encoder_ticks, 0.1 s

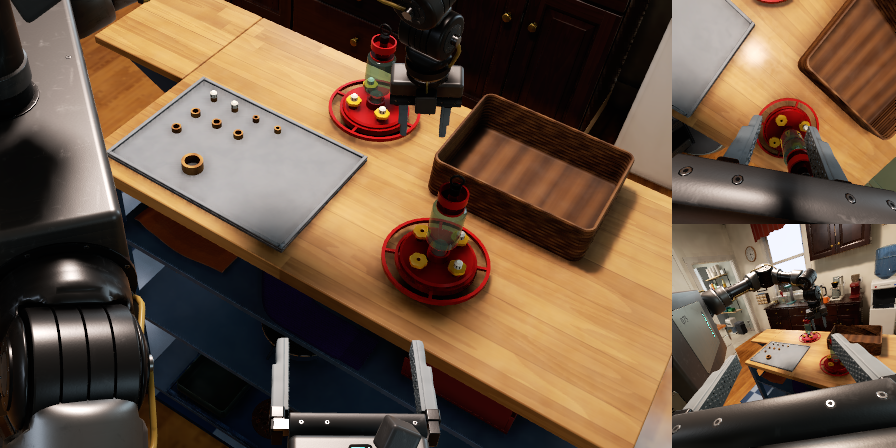R joints -18 56 62 142 -49 47 -85, 302 -303 1377, 30 95 -7, 95 -30 -1, 110. L joints 104 17 -118 74 -69 10 32, 648 221 1123, 14 6 -99, 90 -42 10, 53. Torso joints 911. Camera 116 -651 1985, 28 61 -74, 94 -33 7
1842,2687,2748,3663,1494,2583,1081,110,3226,2247,702,2895,1266,2164,2417,53,911

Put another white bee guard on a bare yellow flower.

1841,2686,2750,3661,1492,2584,1079,110,3227,2363,684,3076,1299,2025,2401,50,911
